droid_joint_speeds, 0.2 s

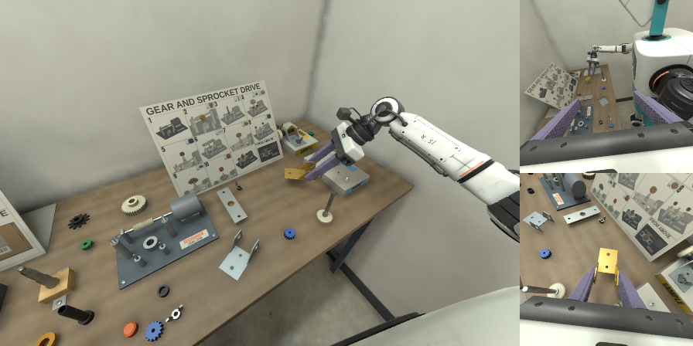R joints 45 58 -36 84 -85 79 -53, 539 -314 937, 24 53 -81, 91 -41 0, 49. L joints 98 119 -62 123 -17 87 -53, 223 280 1244, 22 -86 -45, -97 -24 -2, 128. Torso joints 385. Base. Head -17 43. Camera 149 -25 1359, 69 -22 -69, -30 -95 0

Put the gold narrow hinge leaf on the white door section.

[-0.29, 0.54, 0.13, 0.52, -0.42, -0.74, 1.68, 0.69, 0.00, 0.00, 0.00, 0.00, 0.00, 0.00, 0.00, 0.00, 0.000, 0.000, 0.000, 0.00, 0.00, 0.00]
